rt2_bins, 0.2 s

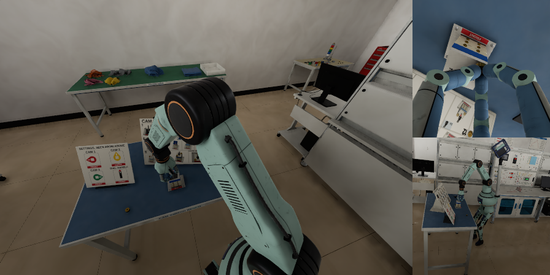R 472 107 114, 1 0 -100, 38 93 0, 5, tips 0 -9 145, 9 5 146, -9 6 146. Base. Camera 40 164 748, 61 -41 -68, -56 -83 0

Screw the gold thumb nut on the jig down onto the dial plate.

0 128 128 128 129 127 38 255 128 128 128 128 128 128 128 128 128 128 128 128
